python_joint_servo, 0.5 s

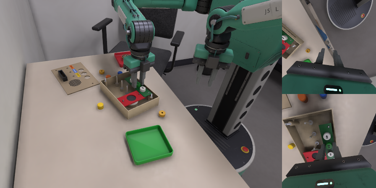R joints 89 34 -93 107 88 -86 -19, 545 -106 54, 1 1 -100, -100 -4 -1, 26. L joints 127 27 -120 129 111 -62 129, 400 84 133, 0 0 -100, -65 76 0, 30. Torso joints 493. Base. Camera 902 397 506, -46 -62 -63, -83 56 6
right.servo_j([1.549, 0.587, -1.620, 1.865, 1.529, -1.509, -0.336])
right.gripper.move(0.026)
left.servo_j([2.223, 0.466, -2.090, 2.251, 1.937, -1.090, 2.249])
left.gripper.move(0.030)
torso.move(0.493)
base.move(0.000, 0.000, 0.000)

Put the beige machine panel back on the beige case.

right.servo_j([1.597, 0.607, -1.577, 1.848, 1.587, -1.565, -0.375])
